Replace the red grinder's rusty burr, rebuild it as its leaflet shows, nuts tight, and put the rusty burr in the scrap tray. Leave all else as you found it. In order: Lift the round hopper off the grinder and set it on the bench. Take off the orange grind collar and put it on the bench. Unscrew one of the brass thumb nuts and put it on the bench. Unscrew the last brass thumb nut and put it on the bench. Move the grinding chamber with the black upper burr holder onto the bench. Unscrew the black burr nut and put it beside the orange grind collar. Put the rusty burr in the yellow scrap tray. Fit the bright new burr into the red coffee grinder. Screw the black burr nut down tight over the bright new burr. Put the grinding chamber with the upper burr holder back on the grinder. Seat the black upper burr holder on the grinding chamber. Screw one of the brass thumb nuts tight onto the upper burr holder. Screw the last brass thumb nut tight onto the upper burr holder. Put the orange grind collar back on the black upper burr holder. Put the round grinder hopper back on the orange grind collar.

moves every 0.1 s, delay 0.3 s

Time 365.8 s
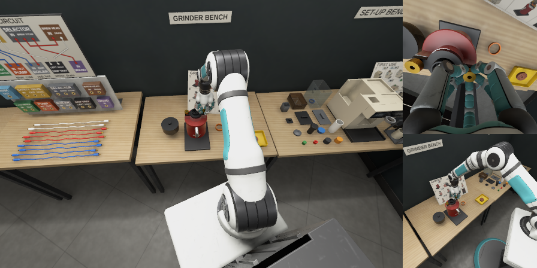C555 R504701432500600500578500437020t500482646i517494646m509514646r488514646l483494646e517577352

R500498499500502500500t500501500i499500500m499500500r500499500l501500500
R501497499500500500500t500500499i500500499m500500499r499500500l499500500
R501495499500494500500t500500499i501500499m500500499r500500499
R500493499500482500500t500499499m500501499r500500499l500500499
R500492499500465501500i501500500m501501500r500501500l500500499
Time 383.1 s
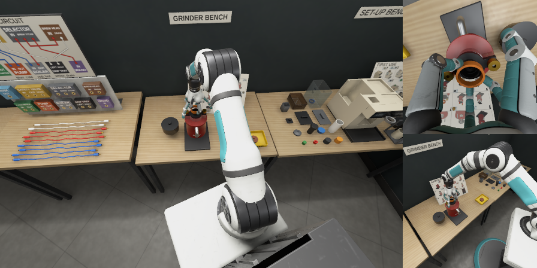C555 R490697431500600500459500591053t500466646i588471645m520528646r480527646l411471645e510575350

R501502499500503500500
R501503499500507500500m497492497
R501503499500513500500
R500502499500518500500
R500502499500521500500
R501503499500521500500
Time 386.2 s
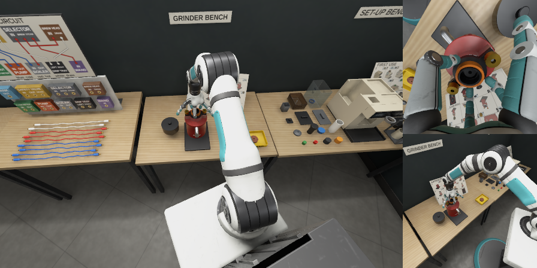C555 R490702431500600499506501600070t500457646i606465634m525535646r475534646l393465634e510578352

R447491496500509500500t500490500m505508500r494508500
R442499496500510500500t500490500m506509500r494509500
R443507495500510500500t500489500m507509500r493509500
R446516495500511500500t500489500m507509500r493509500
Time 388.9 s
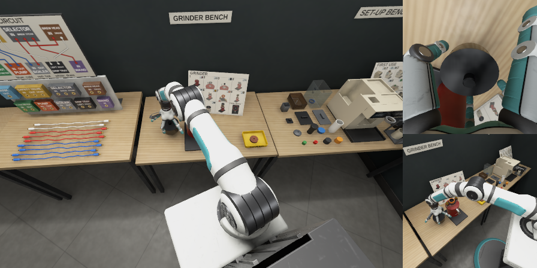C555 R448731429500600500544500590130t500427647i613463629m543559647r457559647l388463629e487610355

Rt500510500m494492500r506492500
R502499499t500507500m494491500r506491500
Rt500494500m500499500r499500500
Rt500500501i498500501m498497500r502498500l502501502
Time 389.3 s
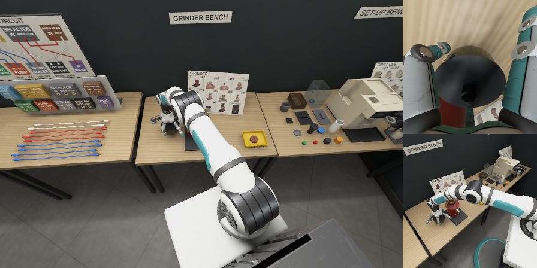C555 R448737429500600500544500590120t500433647i613463629m540556647r460556647l388463629e487615355

Rt500511500i496501504m493491500r507491500l505502505
Rt500526497i494502505m486481497r514481497l506502505
Ri494502505l506502505
Rt500524496i494502505m485481496r514481496l506502505
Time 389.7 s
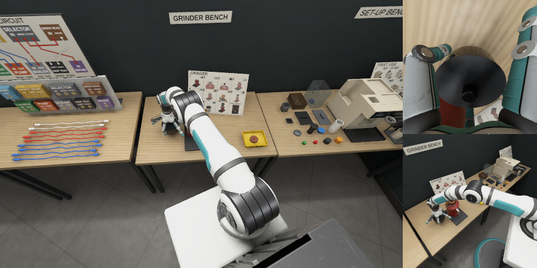C555 R448737429500600500544500590113t500434647i612464630m537551647r463551647l388463629e487615355

R501496499i494502505l506502505
R501486499i494502504l506502504
R501472500i494502504l506502504
R502457500500498500500i495502504l504501503
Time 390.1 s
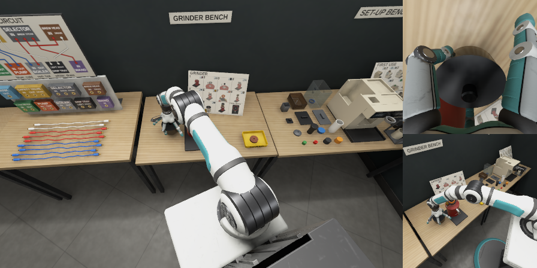C555 R448737429500600500544500590106t500438647i605466635m536548647r465549647l395466636e487615355

R503446500500495500500i494502504l505502503
R506441499500493500500i496501502l503501502
R509442499499492500500i500500499r514482497l501500500
R512443500499491500500i499500500l501500500
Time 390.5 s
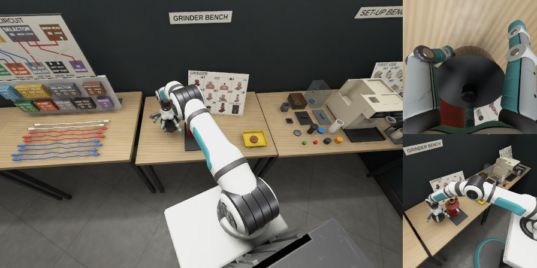C555 R448726429500600500543500590105t500438647i599468640m536548647r465548647l401468641e488606354

R516444501499491500500i497501502
R523447501500490500500i495502503l503501502
R530450501500489500500l504501502
R537456502499488499500i499501500l503501501
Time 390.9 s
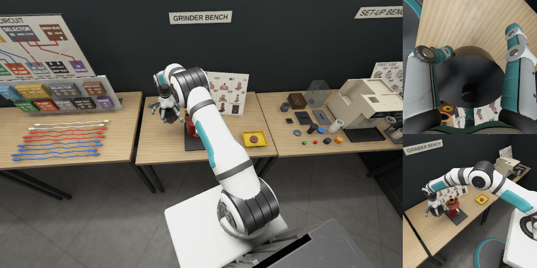C555 R451702429500600500532500595105t500438647i595469642m536548646r465548647l405469642e492588350

R544465503499488499500
R551477503500488500500i499500500l502501501
R554486503500489500500
R549498502500490500500
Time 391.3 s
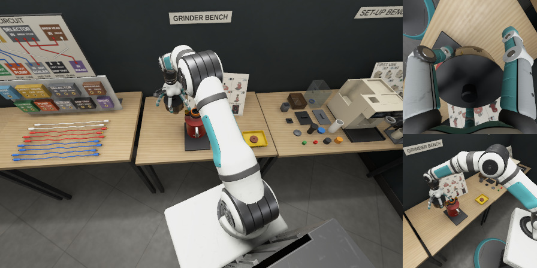C555 R463681430500600500516500599105t500438647i591471645m536548646r465548647l409470644e499573345

R540507502500492500500
R523511501
R508511500500498499500
R501506499
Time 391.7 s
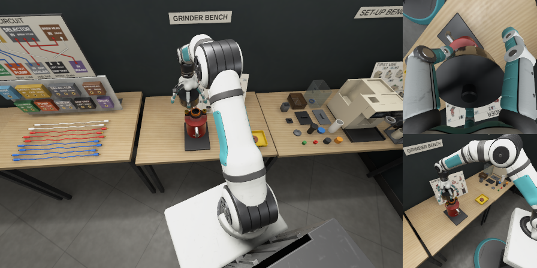C555 R484675431499600500499500600105t500438647i590471645m536548646r465548647l410471645e509566343

hold
hold
hold
R501501499
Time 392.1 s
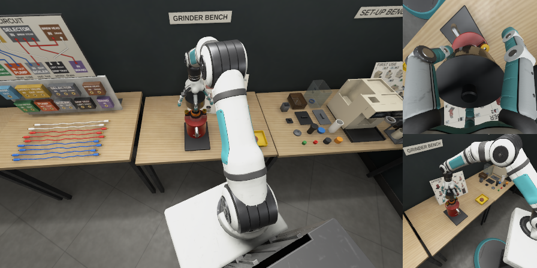C555 R490680432500600500494500600105t500438647i590471645m536548646r465548647l411471645e512567344

R501503499
R501504499
R501503499
R501503499
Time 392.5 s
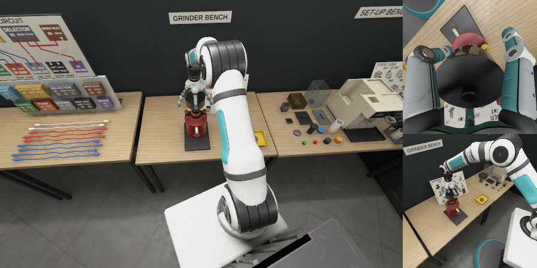C555 R490680432500600500494500600105t500438647i590471645m536548646r465548647l411471645e512567345

R501502500
R501502500
R501502499
R501503499
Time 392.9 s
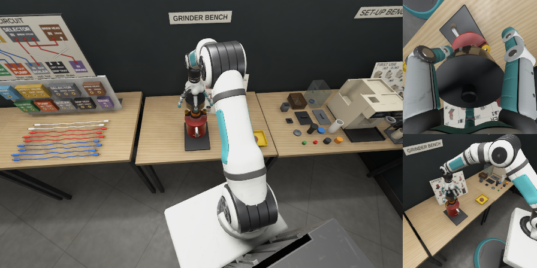C555 R491682432500600500494500600105t500438647i590471645m536548646r465548647l411471645e511568345

R501503499
R501503499
R501503499
R501503499
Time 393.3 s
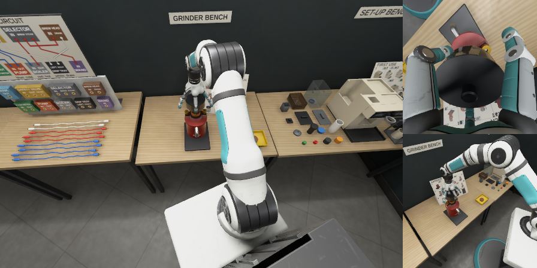C555 R491684432500600500494500600105t500438647i590471645m536548646r465548647l411471645e511569346

R501502499
R500501499
hold
hold
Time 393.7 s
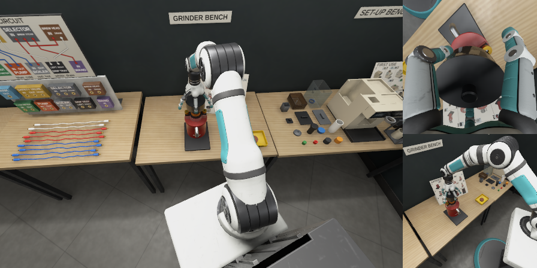C555 R491686432500600500494500600105t500438647i590471645m536548646r465548647l411471645e511570347

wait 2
Rt500512499m493491499r507491499
R501498499t500501500m500500501r500500501
Rt500499500m500501500r500501500
hold
Rm500500499r500500499
Rt500499500m500501500r499501500
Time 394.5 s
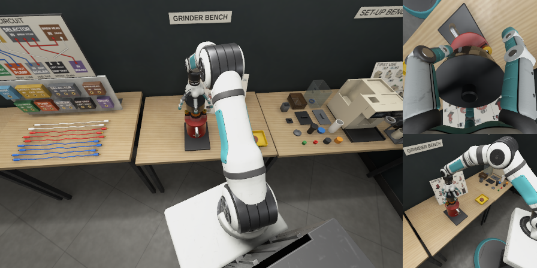C555 R490686432500600500494500600108t500437647i590471645m537549647r464550647l411471645e511570347

Rt500495500i501500499m503504500r497504500l498499499
Rt500489500i512496493m507509500r493509500l488496493
Ri513496492m506508500r494508500l487496492
Ri513496492l487496492
R501497499t500499500i511497492m501502500l488496491
R501488499t500501500i508497494l490497492
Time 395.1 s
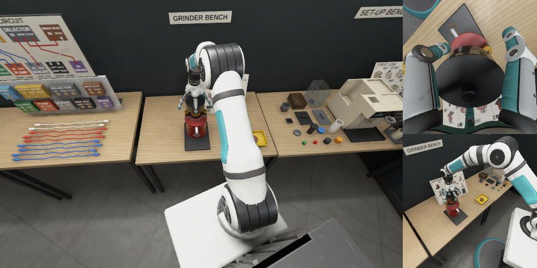C555 R490686432500600500494500600120t500430647i593470643m540554647r461554647l407470644e511570347

R501476499t500502500i507498494l493498494
R501464499
R501456498l498499498
R502454494
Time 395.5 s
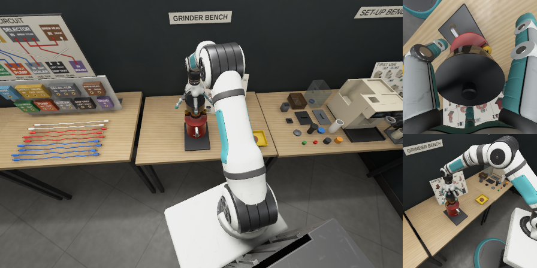C555 R490684432500600500494500600131t500425647i608465633m543559647r457559647l391465633e511569346

R504456488i501499499
R507465477
R509475469
R508484471499500500500
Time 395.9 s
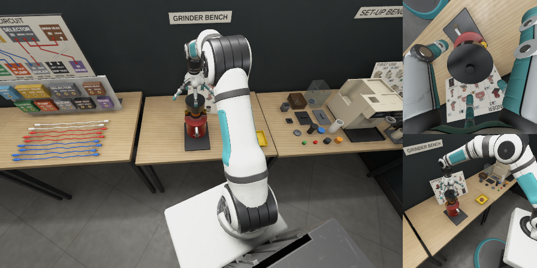C555 R491667431500600501494499600131t500427647i612464630m543559647r457559647l388464630e513562340

R506490479
R503495489
hold
hold
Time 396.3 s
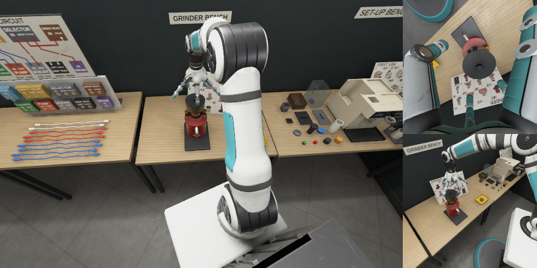C555 R493655420500600501494499600131t500427647i613463629m543559647r457559647l387463629e515551329

hold
hold
hold
hold
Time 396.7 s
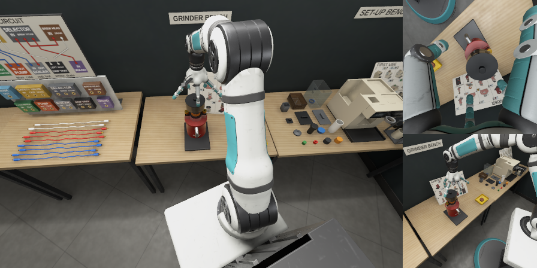C555 R494654417500600500494500600131t500427647i613463629m543559647r457559647l387463629e516550327

hold
hold
hold
hold
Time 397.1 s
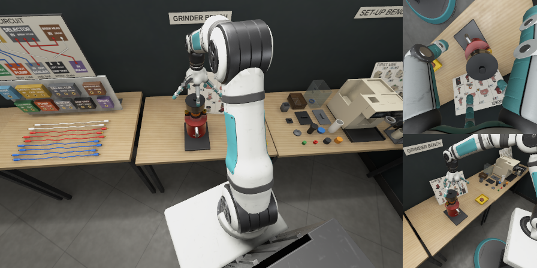C555 R494654417500600500494500600131t500427647i613463629m543559647r457559647l387463629e516550327

hold
hold
hold
hold
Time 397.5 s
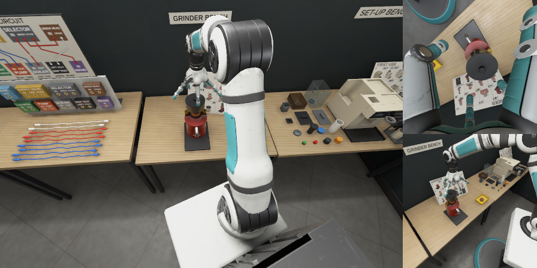C555 R494654417500600500494500600131t500427647i613463629m543559647r457559647l387463629e516550327

done
